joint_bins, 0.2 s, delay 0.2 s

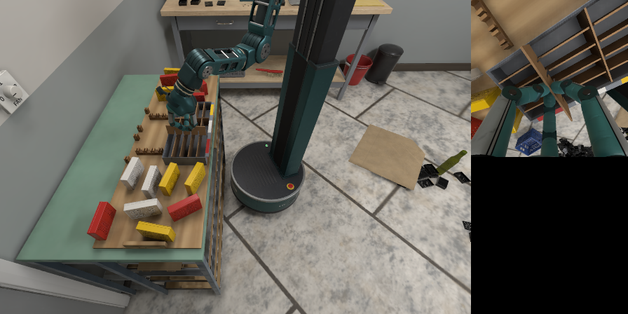R joints -29 12 95 -18 -67 -162, 486 175 957, 7 -7 -100, -98 -17 -5, 0, tips 0 -7 150, 10 5 151, -6 3 150. Torso joints 832. Base. Camera 495 778 1505, -19 -59 -78, -95 32 -1

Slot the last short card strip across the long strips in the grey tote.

130 128 125 131 130 128 0 128 128 128 128 128 128 128 128 128 128 128 128 128
